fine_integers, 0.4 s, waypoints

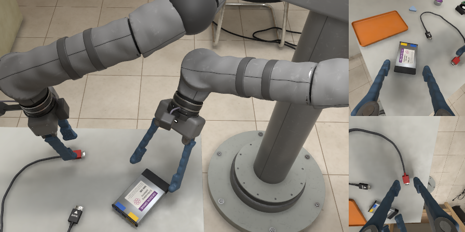R 622 -427 48, -9 11 -99, -78 -62 0, 40. L 577 -212 51, 61 -9 -79, -14 -99 0, 98. Camera 904 21 800, -52 -29 -80, -50 86 1
62153,-42677,4827,-27700,13358,1964,4013,57731,-21162,5081,29202,-2131,10083,9800

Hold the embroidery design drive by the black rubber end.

62262,-42642,3999,-27654,13362,1920,4013,57810,-21108,4474,29204,-2142,10079,9800
